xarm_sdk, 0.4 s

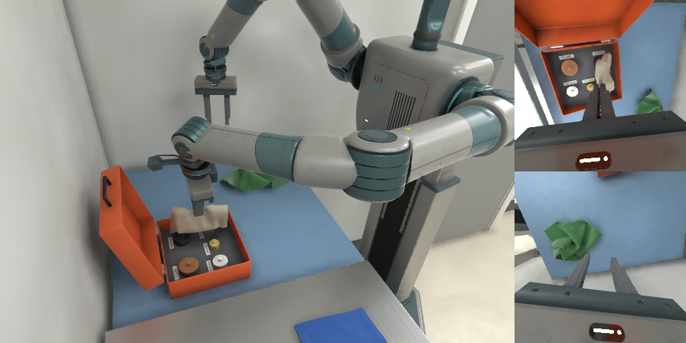R 482 -386 219, 0 0 -100, 86 -52 0, 48. L 687 -70 170, -6 -29 -96, -17 -94 29, 3. Base. Camera 895 572 749, -42 -71 -57, -87 50 2
right.set_servo_cartesian([482.1, -385.5, 218.6, -179.8, 0.1, 58.8])
right.set_gripper_position(321)
left.set_servo_cartesian([686.7, -70.2, 170.0, 162.9, 0.4, -10.3])
left.set_gripper_position(20)
base.move(0.0, 0.0, 0.0)

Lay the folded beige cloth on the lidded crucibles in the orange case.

right.set_servo_cartesian([482.2, -385.3, 218.6, -179.7, 0.1, 58.8])
left.set_servo_cartesian([689.1, -60.7, 160.7, 161.8, 0.4, -10.3])
left.set_gripper_position(0)
base.move(0.1, -0.2, 0.0)
